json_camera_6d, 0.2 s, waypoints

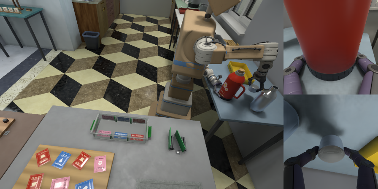R 851 -51 1081, 25 63 73, -22 -70 68, 50, tips 0 -33 145, 0 34 146. L 659 -1 1135, 33 80 -50, -93 21 -29, 99, tips 0 59 146, 0 -57 147. Base. Camera 1552, 6 -71 -71
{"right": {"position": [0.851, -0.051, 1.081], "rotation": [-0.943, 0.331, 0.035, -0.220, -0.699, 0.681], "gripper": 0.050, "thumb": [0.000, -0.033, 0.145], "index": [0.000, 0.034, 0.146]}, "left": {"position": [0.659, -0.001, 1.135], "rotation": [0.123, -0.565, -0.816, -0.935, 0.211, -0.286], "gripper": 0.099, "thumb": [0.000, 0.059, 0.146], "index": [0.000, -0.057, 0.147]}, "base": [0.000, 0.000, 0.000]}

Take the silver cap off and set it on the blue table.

{"right": {"position": [0.850, -0.004, 1.130], "rotation": [-0.941, 0.337, 0.041, -0.220, -0.698, 0.682], "gripper": 0.035, "thumb": [0.000, 0.004, 0.131], "index": [0.000, -0.018, 0.120]}, "left": {"position": [0.659, -0.002, 1.135], "rotation": [0.122, -0.563, -0.818, -0.935, 0.212, -0.286], "gripper": 0.085, "thumb": [0.000, 0.017, 0.142], "index": [0.000, 0.005, 0.132]}, "base": [0.000, 0.000, 0.000]}
